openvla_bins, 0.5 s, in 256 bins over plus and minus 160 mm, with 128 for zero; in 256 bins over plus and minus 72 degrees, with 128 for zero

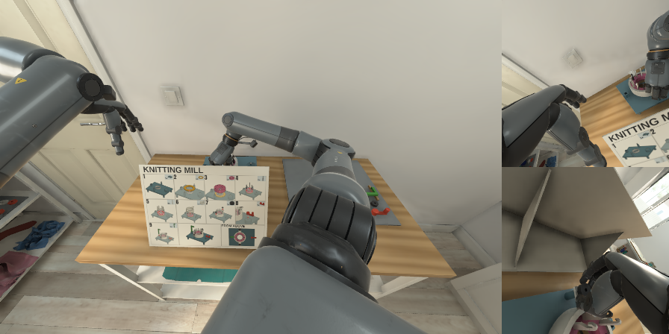R -124 24 722, -11 67 74, -67 50 -55, 20, tips 18 30 122, 25 66 124, 6 66 123, -13 40 65. L -347 -83 473, -1 74 67, 15 66 -74, 96, tips 17 13 122, 29 -106 123, 6 -107 125, -18 -107 121. Base. Head -58 42. Camera 1421, 0 -74 -67

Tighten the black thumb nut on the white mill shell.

129 128 128 128 126 126 87 128 124 129 128 129 128 128 130 128 128 128 128 128 128 128 128 128 128 255 128 128 128 128 128 128 128 128 128 128 128 128 128 128 128 128 128
